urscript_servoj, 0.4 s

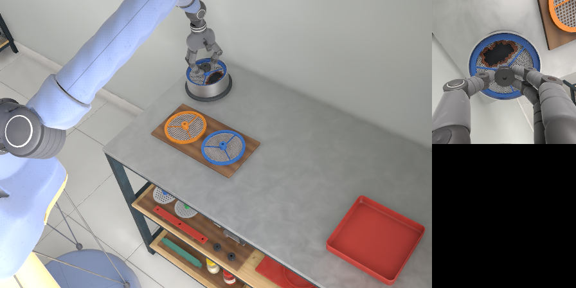R joints -53 147 23 97 -42 25 14, 811 -404 105, 0 0 -100, -68 73 0, 31, tips 0 -28 176, 15 25 178, -15 25 177. Torso joints 661. Base. Camera -594 -1149 1458, 58 31 -75, 35 -93 -12
servoj([-0.9230, 2.5669, 0.4012, 1.6997, -0.7417, 0.4281, 0.2379])
rq_move(204)
set_thumb([0.000, -0.028, 0.176])
set_index([0.015, 0.025, 0.178])
set_middle([-0.015, 0.025, 0.177])
set_torso([0.661])
set_base([0.000, 0.000, 0.0000])

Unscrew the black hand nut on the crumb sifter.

servoj([-0.9165, 2.5666, 0.3940, 1.7061, -0.7327, 0.4291, -0.5355])
rq_move(229)
set_thumb([0.000, -0.010, 0.170])
set_index([0.015, 0.012, 0.174])
set_middle([-0.015, 0.015, 0.174])
set_base([0.000, 0.000, 0.0002])
